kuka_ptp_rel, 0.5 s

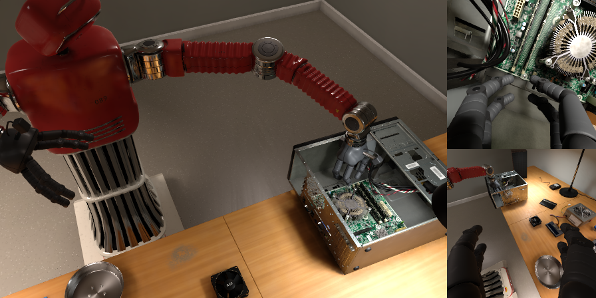R joints 83 31 -31 121 88 -87 108, 471 -29 389, 32 76 -56, 91 -42 -4, 126, tips 18 -74 147, 18 74 147, -18 74 147, -18 -74 147. L joints 107 70 -111 51 -78 72 -94, 533 718 50, 14 4 -99, 30 -95 0, 25, tips 18 21 147, 18 -20 147, -18 -20 147, -18 20 147. Torso joints 299. Camera 1039 71 996, -61 26 -75, 39 92 0

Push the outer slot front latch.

L: PTP_REL {A1 -2.53, A2 -1.91, A3 0.36, A4 -2.74, A5 1.53, A6 -1.44, A7 -1.02}
L: GRIP(25.5)
